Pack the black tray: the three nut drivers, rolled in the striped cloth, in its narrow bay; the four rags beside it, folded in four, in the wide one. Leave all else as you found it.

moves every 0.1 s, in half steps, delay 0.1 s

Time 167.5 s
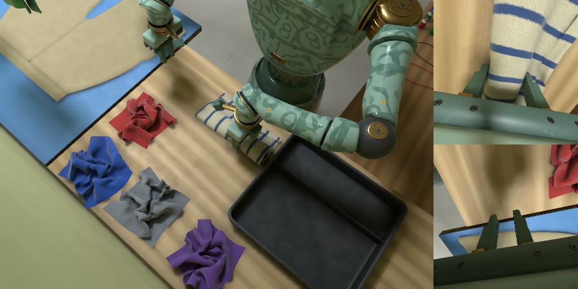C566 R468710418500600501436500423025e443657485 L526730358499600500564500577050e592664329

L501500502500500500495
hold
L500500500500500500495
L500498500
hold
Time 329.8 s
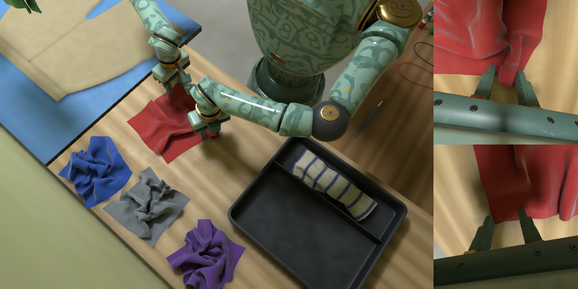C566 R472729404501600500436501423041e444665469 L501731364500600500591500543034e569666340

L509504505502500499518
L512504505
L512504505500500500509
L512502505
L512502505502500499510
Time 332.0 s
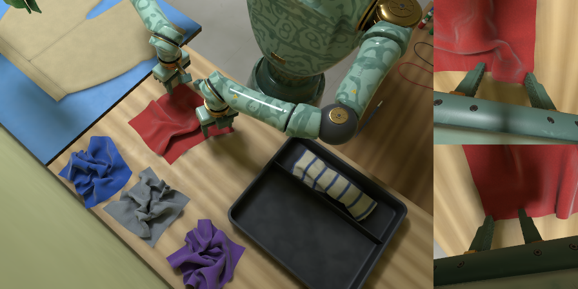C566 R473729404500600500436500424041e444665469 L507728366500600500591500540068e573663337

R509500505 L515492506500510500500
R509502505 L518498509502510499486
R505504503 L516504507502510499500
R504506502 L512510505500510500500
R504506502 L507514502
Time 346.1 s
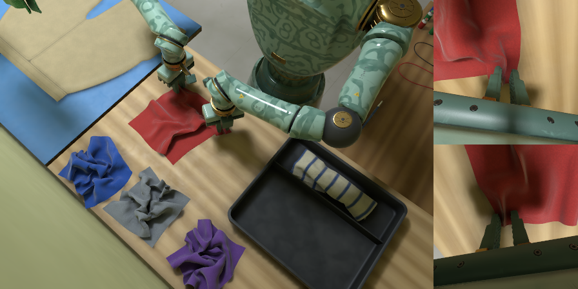C566 R475732405500600499436499423018e444667469 L511731368501600500596500529015e575666336

L503504500502500499503
hold
L500506500
hold
hold
hold
hold
L500504500
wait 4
L501506502
hold
hold
hold
L500504500
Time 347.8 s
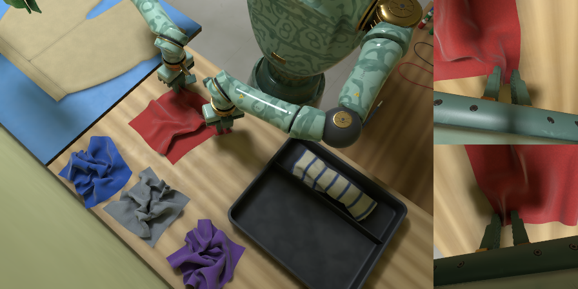C566 R475732405500600499436499423018e444667469 L511731368501600500596499529018e575666336

hold
hold
hold
L500506500
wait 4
L503504500
hold
L500506500500500500497
L500506500500500500496
hold
L503504500502500499503
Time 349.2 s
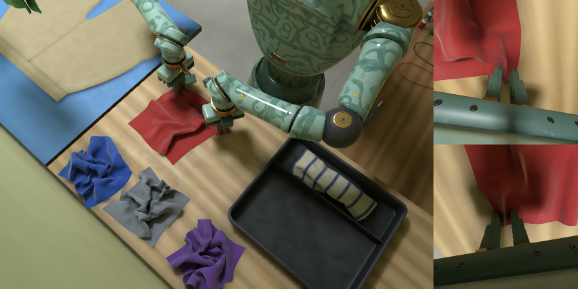C566 R475732405500600499436499423018e444667470 L511731368500600500596500529014e575666336

hold
hold
L500506500
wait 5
R500508500502500499496 L501504502499500498496
hold
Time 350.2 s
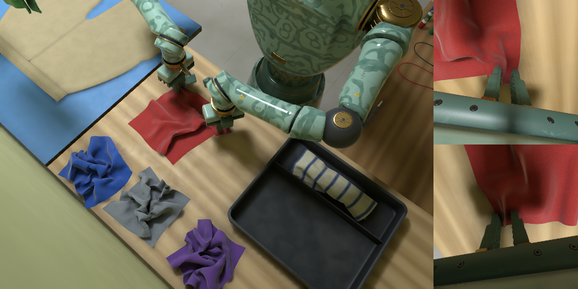C566 R475732405500600499436499423016e444667469 L511731368500600500596500529017e575666336

R500506503500500500497
L502506499
R501506502500500500497 L502506499502500499497
L500504500502500499506
hold
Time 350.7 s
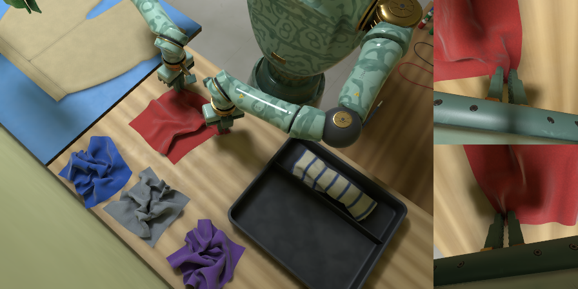C566 R475732405500600499436499423009e444667469 L511731368501600500596499529010e575666336

L503506500500500500497
hold
L503504500502500499506
hold
L500506500
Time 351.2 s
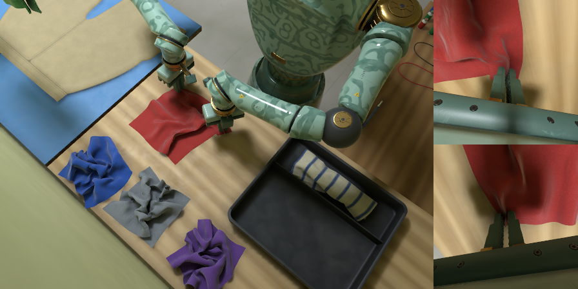C566 R475732405500600499436499423009e444667469 L511731368500600500596499529008e575666336

R500506500502502499497 L500506500500498500497
hold
R498506501500500500500 L503506500500500497505
R498506501500500500504
R500506500500500500495 L500504500500500500495
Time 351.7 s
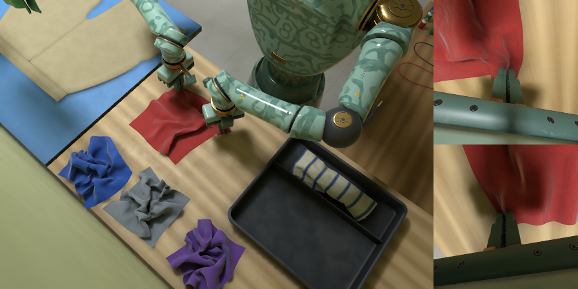C566 R475732405500600500436500423003e444667469 L511731368501600500596499530005e575666336

hold
L502506499
hold
hold
hold
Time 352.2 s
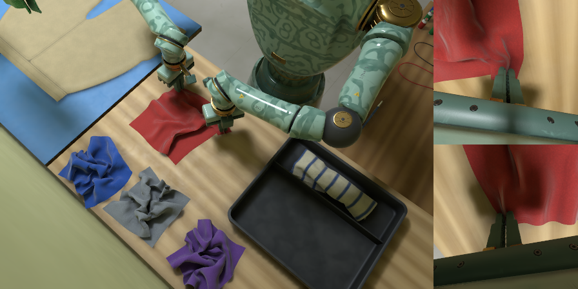C566 R475732405500600500436499423002e444667469 L511731368500600500596500530002e575666336

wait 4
L502504499
hold
hold
R503494497 L507494496500494500500
R505482493 L513480494500484500500
R509464489 L519462492500476500500
R514448488 L524448491500472500500
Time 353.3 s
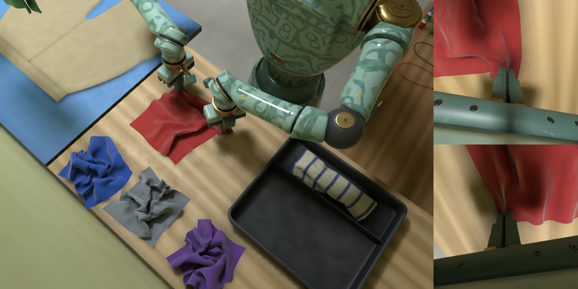C566 R476730404500600500436500423002e444664468 L513728367500600500593500537002e578662334

R518442487502500499500 L526442491500474500500
R519438489 L528438492499478498500
R521436490 L527436495499482498500
R520434493 L527434495502486499500
R522434495 L526434497502486499500
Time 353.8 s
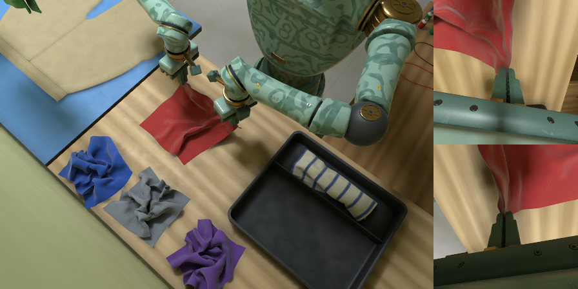C566 R480713400500600500435500424002e445653462 L520711365500600500583500556002e585648331

R520434496 L524432498500486500500
R517434499 L523432502500488500500
R515432503 L519432505502492499500
R517432504 L518430503499494498500
R515430506501498502500 L518430506499494498500
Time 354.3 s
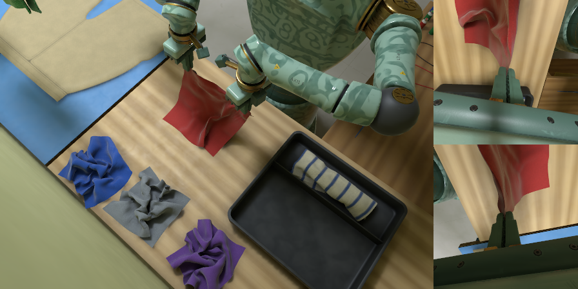C566 R485694400501600500435500424002e447640460 L527692365500600500576500565002e591633331

R515430508 L516430507
R515432508 L516430507502496499500
R513436510 L514436507500496500500
R512442511 L511442507
R509456508 L506456508500498500500
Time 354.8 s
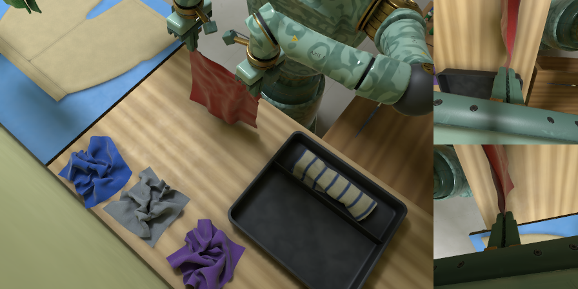C566 R489675401500600500436500423002e450626462 L531673367500600500574500567002e596621335

R505472506 L504470505
R503488503 L503486503
R501496502 L501496502
hold
hold
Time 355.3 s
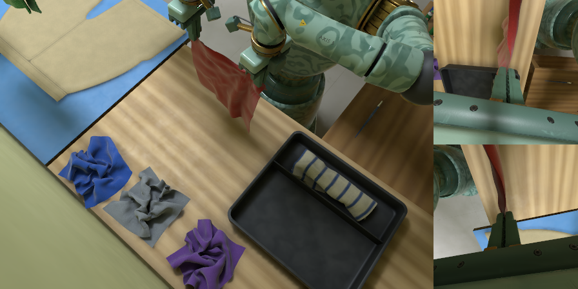C566 R490670402500600500436500423002e451624462 L532668368500600500574500568002e596618336

L501500502500498500500
hold
hold
hold
hold
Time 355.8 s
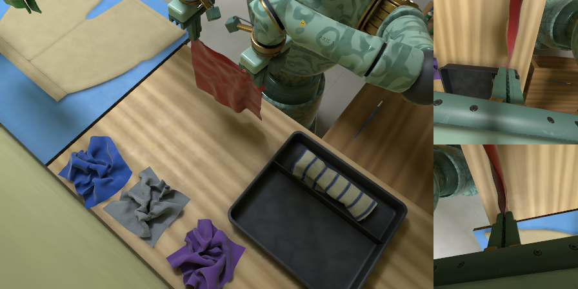C566 R490670402500600500436500423002e451624462 L532668368500600500573500568002e597618336

hold
hold
hold
hold
L500498500
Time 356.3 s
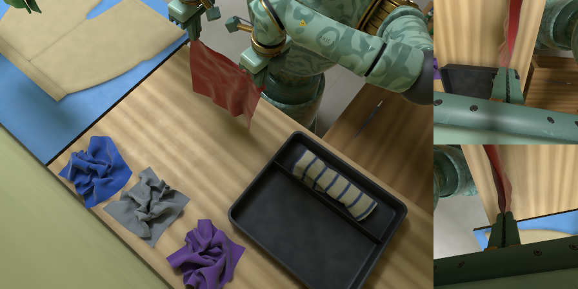C566 R490670402500600500436500423002e451624462 L532668368500600500573500568002e597618336

hold
hold
hold
hold
hold
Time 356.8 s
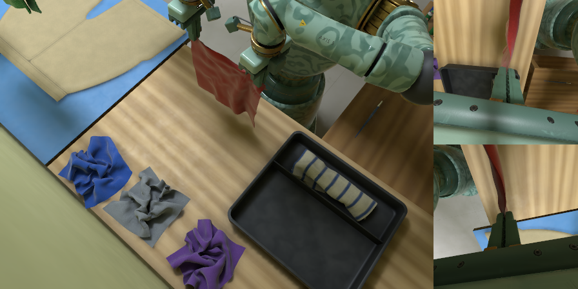C566 R490670402500600500436500423002e451624462 L532668367500600500573500568002e596618336

hold
hold
hold
hold
hold
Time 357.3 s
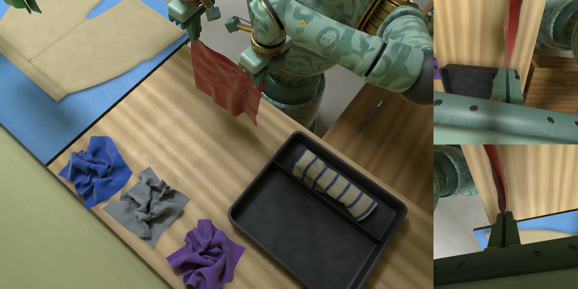C566 R490670402500600500436500423002e451624462 L532668367500600500573500568002e596618336

hold
hold
hold
hold
hold
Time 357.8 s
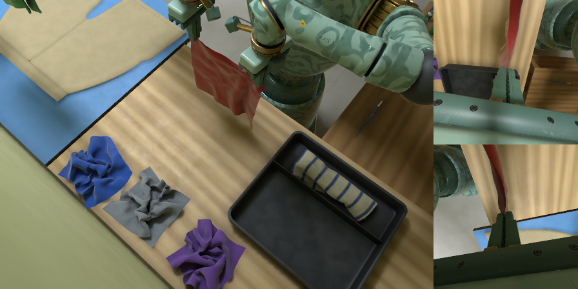C566 R490670402500600500436500423002e451624462 L532668367500600500573500568002e596618336

hold
hold
hold
hold
R501500502 L501502502
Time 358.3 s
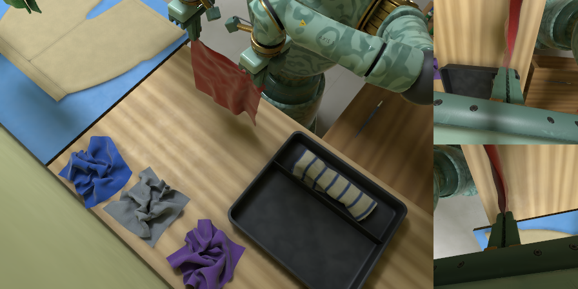C566 R490670402500600500436500423002e451624462 L532668367500600500573500568002e596618336

R499512498 L500512497500498500500
R493524495 L498526494500496500500
R488536489 L491540486500496500500
R485542482 L486546480500496500500
R477540472 L480542473500496500500
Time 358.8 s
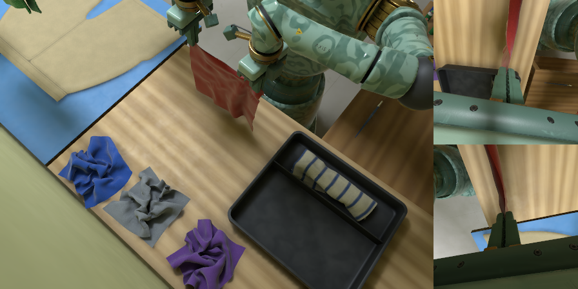C566 R489675401500600500436500423002e450627461 L531673366501600500572500570002e596621335

R472534466 L473536465
R471530462 L471532462
R471528462 L469530463
R471530462 L469530463
R469534463 L470534465
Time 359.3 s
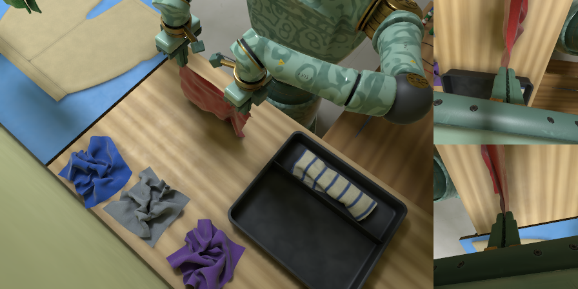C566 R481685392500600501436501423002e449635456 L523684356501600500570499571002e591630332

R470536465e500538479 L472536466
R473534465 L472536466
R474536467 L472536466
R474536467499502498500 L474536467
R472536466 L474536467
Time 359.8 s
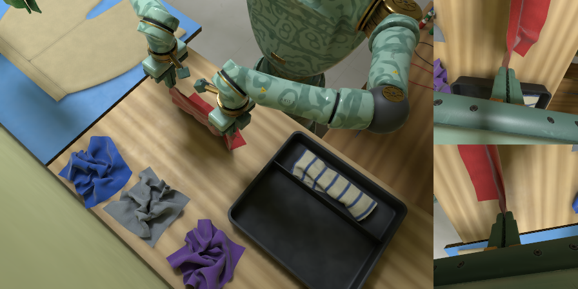C566 R473695382500600501436501423002e450645450 L515694346501600500570499571002e585639332

R473538468 L473538468
R476536468 L476536471
R480532473 L478532474
R485524482 L483524480
R490516488 L490516488
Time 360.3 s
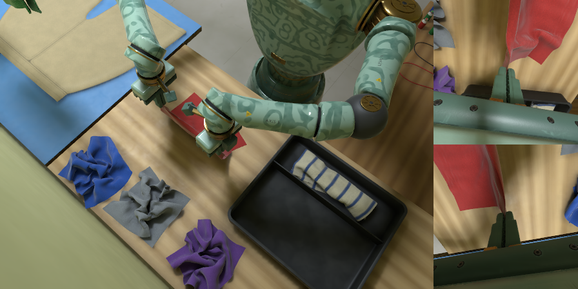C566 R465705373501600501435501424002e452653444 L508704337501600500570499571002e579647333

R495508494 L496506495
hold
hold
hold
R509486511 L508488509
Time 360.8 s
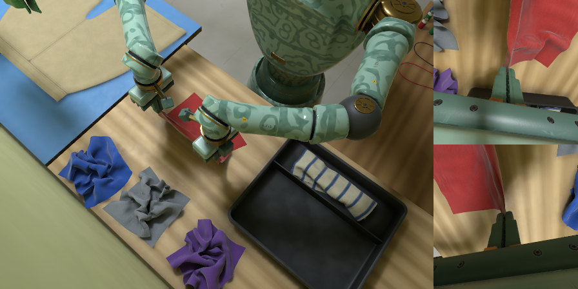C566 R464708371500600500435500424002e453654442 L506707336500600500570500571002e578649334

R517474520 L517476520
R524462529 L524462529
R531456537 L530456535
R531452540501498502500 L532454535
R531452540 L532452538
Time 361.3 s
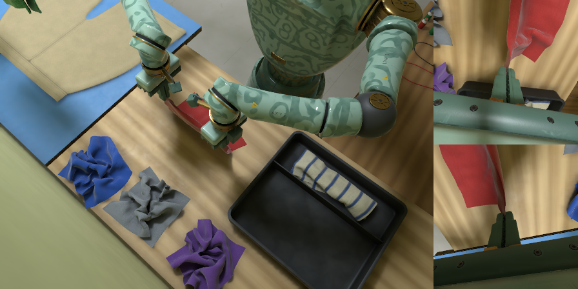C566 R469699378500600500435500424002e451649447 L512698342500600500570500571002e583644332

R531452540 L532450538503500500500
R532452538 L531450537
R531450537 L531450537
R529450538 L531450537
R528452536 L530452535
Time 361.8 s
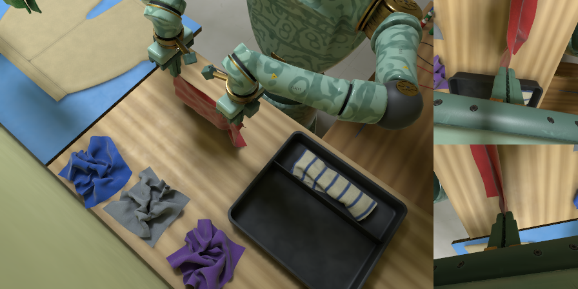C566 R479684389500600500436499423002e449637454 L521684353500600500570500571002e591631332

R522460529 L523460528
R499482498 L497482497
R473506465 L470506465
R460520450 L459520451
R460524450 L459524451498500501500
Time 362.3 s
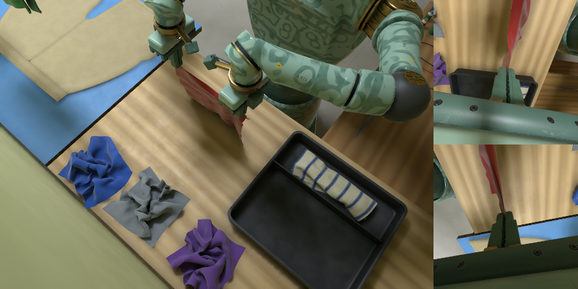C566 R477681387500600501436501423002e450634454 L519680352500600501570499571002e590629333

R464528454 L464528457
R465536459 L467536460
R467544460 L468544462
R471548462 L469548463
R472548464497500500500 L470548465
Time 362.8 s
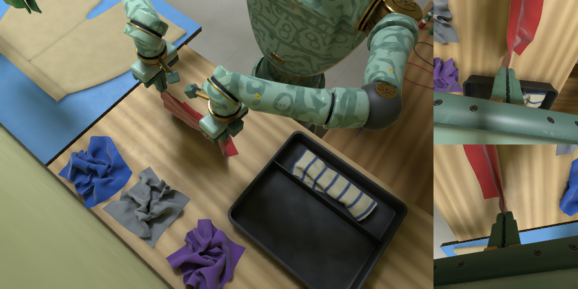C566 R467691376500600501436501423002e452642446 L510690340500600501571499571002e582638333

R473546465 L472548466
R474546467 L473546468
R477544470 L476542471
R482532479 L483532480
R490520488 L488520489
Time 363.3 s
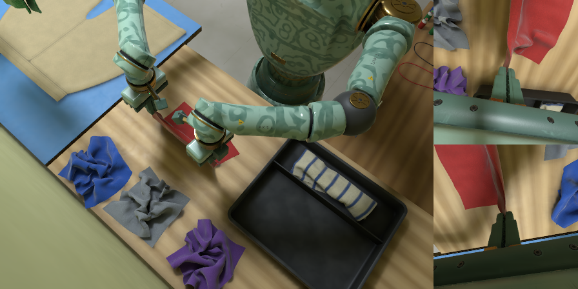C566 R460704366500600500436500423002e455653438 L502703331500600501571499571002e574649336

R495510494 L495508494
R499504498500500500500
L501500502
hold
hold
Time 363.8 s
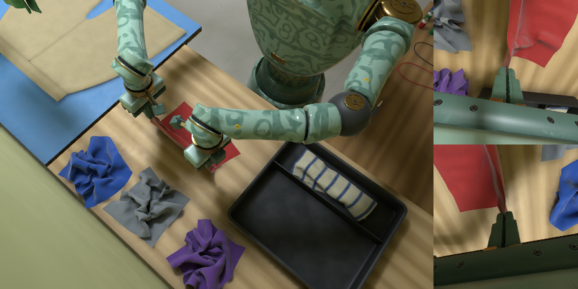C566 R459706365500600500436500423002e456654437 L501705330500600500571500571002e574650336

R503498503 L501498502
R508500509 L506500508
R517502517 L516502516
R523508525 L522508523
R529512531 L526512528500502500500
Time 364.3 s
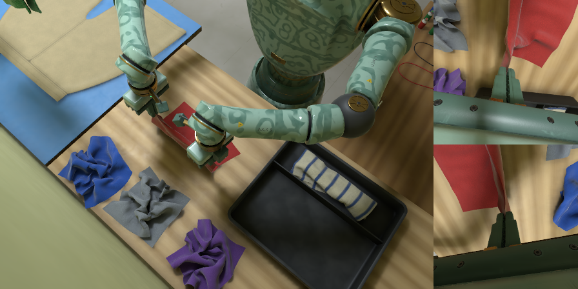C566 R462707369500600500436500423002e454654440 L504706333499600500571500571002e577650334

R530516532500502500500 L527516529
R529518531 L527518529502502499500
R527522529 L526522528502504499500
R527526529 L525526526500506500500
R526528528 L523530525500506500500
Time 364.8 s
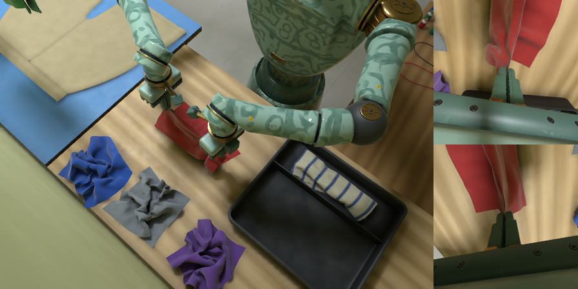C566 R469712376499600500435499424002e451656445 L510711340500600500573500569002e582652332

R523530525 L522532523502506499500
R522532523 L522532520502506499500
R521534522 L521534519500508500500
R517534520 L517534517500508500500
R515532518 L514532514500506500500
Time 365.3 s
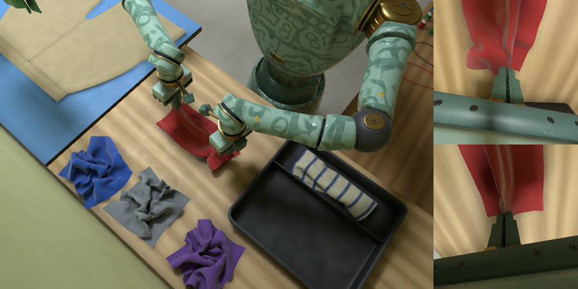C566 R476722383500600500435500424002e449662450 L517722346500600500578500563002e587658330

R510522512 L511522509500504500500
R506514508 L508514506
R505506503 L503506503500502500500
hold
hold
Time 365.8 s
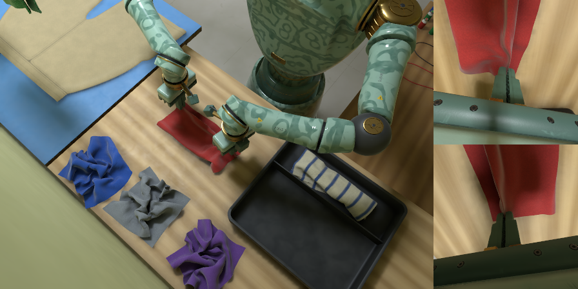C566 R477726385500600500436500424002e449664451 L518725347500600500579500561002e588660330

hold
R501502504 L504502502500498500500
R502504506 L505504503
R504508507 L507506505498496501500
R506510508 L508508506498494501500
R505512506 L505510506
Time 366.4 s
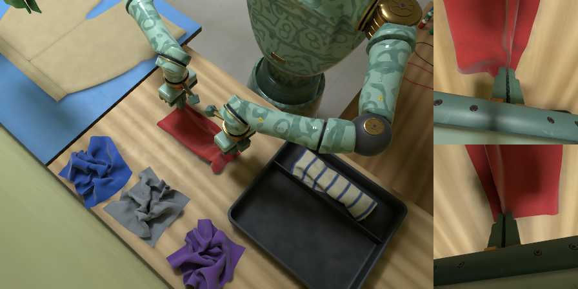C566 R478728386500600500436500424002e449665451 L519727348499600500578501563002e588661330

R503514503 L503512503499498498500
R501514502 L501512502
R501512502 L501512502
R501508502 L502508499
R500506500 L502504499
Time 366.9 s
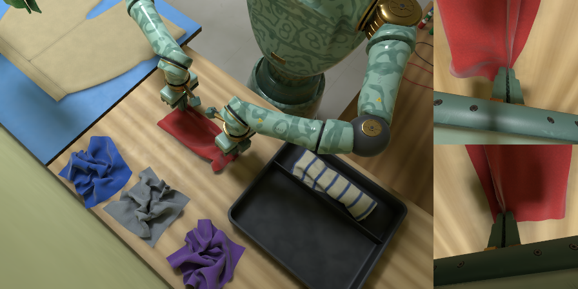C566 R479732387500600500436500423002e449667452 L519730348500600499577500564002e588663330

L500504500
hold
hold
R500500503500500500510 L501502502500500500510
R501500504500500500509 L504502502
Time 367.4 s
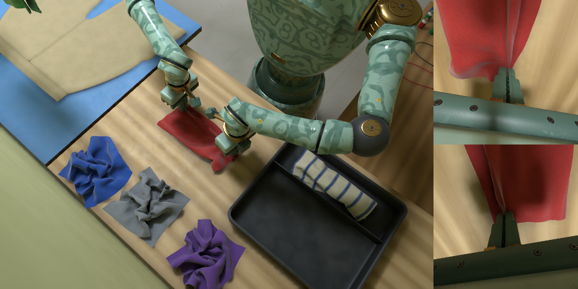C566 R479732386500600500436500423005e449667451 L519730348500600499577501564002e588663330

R504500505 L507502505
R505500506500500500508 L508502506502500499507
R506500508 L508502506
R506502508502500499513 L505502506503500500506
R505502506 L506502508
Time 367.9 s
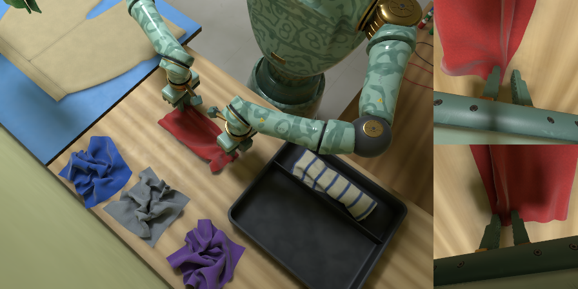C566 R480732388500600500436500424026e449667452 L521730350500600500577500564026e589663329

R504500505 L508504506
R502500506
L504502505
R503502503
R501502502500500500503 L504504502502500499503
